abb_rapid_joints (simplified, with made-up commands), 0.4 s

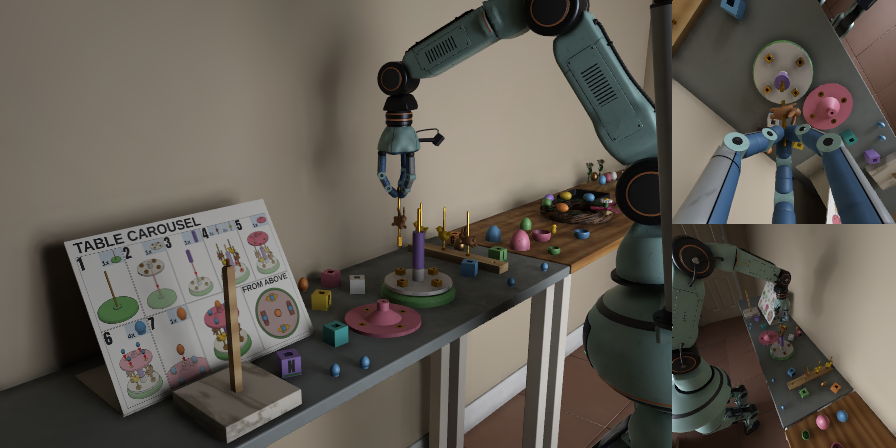R joints 2 17 92 0 63 -96, 490 -15 1053, -1 0 -100, -8 100 0, 1, tips 0 -8 146, 7 5 147, -7 4 147. Torso joints 265. Base. Camera -99 1247 1354, 50 -83 -26, -86 -51 -2
MoveAbsJ [1.8,17.2,92.1,0.3,62.7,-96.5], v10, fine, tool0;
g_MoveTo 0.7;
Set_thumb [0.0,-8.1,146.0];
Set_index [7.3,4.5,146.6];
Set_middle [-7.3,4.0,146.6];
Set_torso [265.4];
Set_base [0.0,0.0,0.0];

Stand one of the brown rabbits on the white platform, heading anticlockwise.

MoveAbsJ [-1.1,16.1,98.7,0.1,57.2,-107.8], v150, fine, tool0;
g_MoveTo 0.0;
Set_thumb [0.0,0.5,141.5];
Set_index [-5.3,-2.6,138.8];
Set_middle [5.6,-2.8,138.7];
